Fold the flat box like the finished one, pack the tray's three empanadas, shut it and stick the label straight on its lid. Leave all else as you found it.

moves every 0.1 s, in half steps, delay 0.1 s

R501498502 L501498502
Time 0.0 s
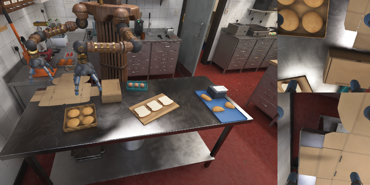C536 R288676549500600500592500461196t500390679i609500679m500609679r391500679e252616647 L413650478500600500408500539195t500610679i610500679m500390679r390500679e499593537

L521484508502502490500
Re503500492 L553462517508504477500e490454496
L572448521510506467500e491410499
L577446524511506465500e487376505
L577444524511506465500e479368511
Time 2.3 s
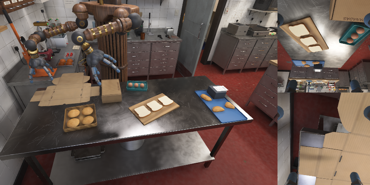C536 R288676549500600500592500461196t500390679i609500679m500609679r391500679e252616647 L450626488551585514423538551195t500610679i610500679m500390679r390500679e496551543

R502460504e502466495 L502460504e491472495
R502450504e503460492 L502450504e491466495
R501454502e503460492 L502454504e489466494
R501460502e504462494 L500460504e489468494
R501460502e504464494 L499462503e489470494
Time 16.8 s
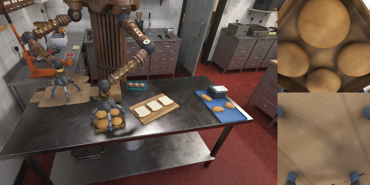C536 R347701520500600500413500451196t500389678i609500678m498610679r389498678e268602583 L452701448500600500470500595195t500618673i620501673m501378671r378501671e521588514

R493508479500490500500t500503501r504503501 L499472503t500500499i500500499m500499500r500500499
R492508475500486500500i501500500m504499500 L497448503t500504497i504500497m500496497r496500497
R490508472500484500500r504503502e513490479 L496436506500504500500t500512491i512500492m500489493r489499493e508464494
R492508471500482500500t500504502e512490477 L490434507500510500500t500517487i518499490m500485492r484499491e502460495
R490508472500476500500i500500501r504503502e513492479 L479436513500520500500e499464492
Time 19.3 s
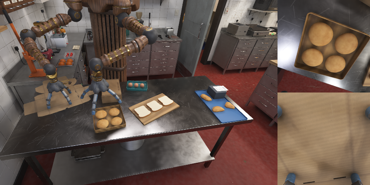C536 R342702498500600500462500407196t500388678i611502679m499612678r387498677e276594570 L441668456500600500513500599195t500637659i638500662m500362662r362500662e523567512

R502522499500460500500t500508503i497495501m504496501r508505503
R503522501498460501500t500508503i496494501m505495502r508505503
R503522501498460501500t500509503r509505503
R501522502498458501500i496494501m505494502e512500488
R501522502498458501500r509505503e511498489
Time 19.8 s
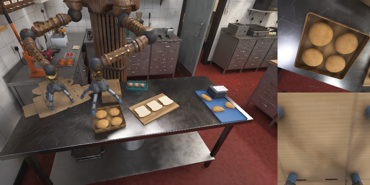C536 R343702496500600500489500401196t500389679i612501678m500613678r389500678e277592568 L441668456500600500513500599195t500637659i638500662m500362662r362500662e523567513

R501524502498460501500i495495501m504493502e511504491
R501524502499462498500i495496502m505493503e510508493
R502524504499470498500i494496502
Rt500508502m505492503r508505503
R500524504m505492503
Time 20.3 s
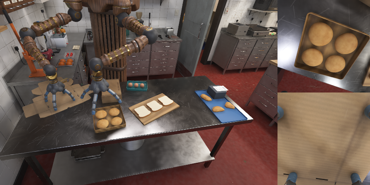C536 R343702496500600501511501401196t500391679i611499678m500612678r390500679e279589566 L441668456500600500513500599195t500637659i638500662m500362662r362500662e523567513

Ri494497502
Rm505491504
Ri493498503r507506503 Lt500496504i496500503m500504503r504500503
Lt500488511i487500509m500513509r513500509
Rm505490503 Lt500479516i478500514m500522514r522500514
Rt500507503 Lt500477515i476500514m500524514r524500514
Ri493498503 Lm500518509
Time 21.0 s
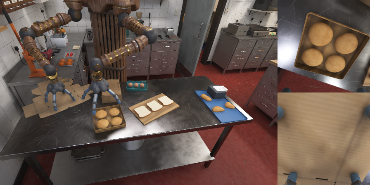C536 R343701496500600500511500401196t500391679i611499678m500611679r391499679e278589566 L441668456500600500513500599195t500626669i627500670m500373670r373500669e523567513

Rm505490503
Ri492499503r506507502 Li496500502r504500502
hold
R500520504t500506501i493500502m503491502r506504501 L496498502t500498500i496500500m499504500r504500500
R500496504t500509500i490501501m501489501r509502500 L484500504500502500500t500492500i491500500m499509500r509500500
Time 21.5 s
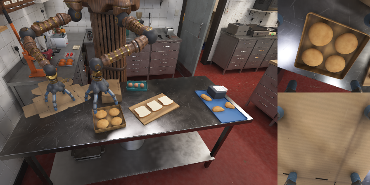C536 R343701496500600500512500401196t500391679i611499679m500611678r391499679e278589566 L441668456500600500513500599195t500609679i610500679m501390678r390500679e523567513

R498470510t500512500i487501500m500486501r512501500 L470502511498506501500t500489500i489500500m500513500r512500500
R494454533502492499500t500509499i490500499m499489499r510499499 L446502521496512502500t500489500i489500500m500512500r512500500
R488450559503496501500t500506499i491500499m499490499r510499499e468464522 L424502530496516502500t500492500i489500500m500512500r512500500e457508477
R484462581505498502500t500505500i489500500m499489500r511499500e464468528 L409504537494520502500t500494500i489500500m500512500r512500500e443508472
R480472587509500501500t500505500i488500500m499488500r512500500e464478533 L402506535495520504500t500495500i489500500m500512500r512500500e434514474
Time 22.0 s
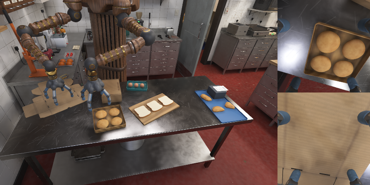C536 R342694502500600501516501401170t500404679i596500679m501594679r405500679e273584570 L429669459499600499521502598169t500596679i595500679m500406679r406500679e518568510

R483476588509502501500t500507500i488500500m500488500r512500500e466484536 L399510534495520504500t500494500i489500500m500512500r512500500e433518474
R482478586509500501500t500508500i489500500m500488500r512500500e468484538 L399510532495522504500t500493500i489500500m500512500r512500500e430518473
R483482583509500501500t500508500i488500500m500488500r512500500e471484534 L399510534495522504500t500492500i489500500m500512500r512500500e427518477
R485484578509502501500t500508500i488500500m500488500r512500500 L401508533495522504500t500491500i489500500m500512500r512500500e426516479
R488486573509502501500t500509500i488500500m500489500r512500500 L402508535495522504500t500490500i489500500m500510500r511500500e428518483
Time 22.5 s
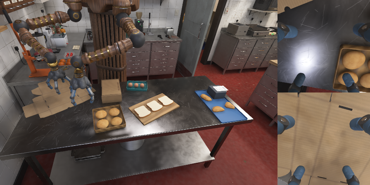C536 R337687526499600507516508402142t500415679i578500679m500576679r423500679e262577581 L401671468495600495541507591141t500585679i578500679m500425679r424500679e500571503

R487490566509500501500t500509500i495500500m500495500r505500500 L400508536495522504500t500490500i490500500m500505500r505500500e422520485
R488494564510500502500t500509500i495500500m500496500r505500500 L401508533495520504500t500491500i495500500m500504500r504500500e421518488
R490494563510500502500t500510500i496500500 L400508532493520505500t500490500i496500500e423516492
R490494563509500501500t500504499i493500499m500493499r507500499 L401510533493522505500t500498500i495500500m500506500r506500500e417516494
R490492563507500501500t500515498i475500495m500475495r525500495 L401508533495522504500t500489499i480500497m500519497r519500497e414516497
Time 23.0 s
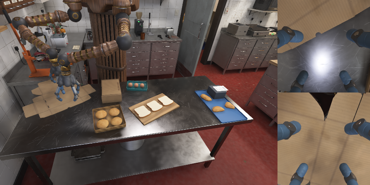C536 R333684544498599515515515402118t500429679i567500679m500566679r434500679e256574590 L373674477490599492559512580116t500570679i566500679m500434679r434500679e479575499

R488492564507502501500t500503500i500500501m500500501r499500500 L402508535496522506500t500496500i499500500m500499500r500499500e416518501
R490492563507502501500t500502501i506500501m500506501 L404508535496522506500i504500500r495500500e417516505
R490492563507500501500m500513502r487500502 L405506532493520505500i510500501m500490501e414514508
R490492563509500501500 L403506533493520505500e414518513
R490492563509500501500 L403508533495522504500e414516517
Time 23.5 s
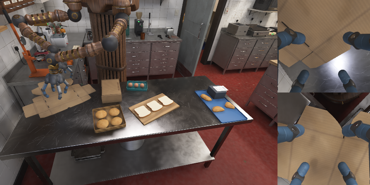C536 R330682562497598521514521403107t500436679i563500679m500562679r437500679e251571599 L345677486485598490574517566108t500564679i563500679m500436679r437500678e455578500

R492494562507500501500 L404508535495522504500e414518522
R492494562507502501500 L404508535494522507500e417518525
R490492563507502501500 L405508532494522507500e417520529
R490492563507500501500 L405506532493520505500e413516535
R492492558507500501500 L411506531495518504500e418514537
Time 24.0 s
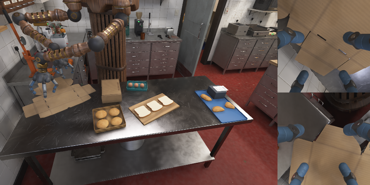C536 R326680580497596527513527405109t500436679i565500679m500564679r436500679e247568608 L316679494480597490585523548109t500564679i564500679m500435679r435500678e431582506

R496496536 L446504521497512503500
R500498511503500501500
hold
L507498497499500503500
hold
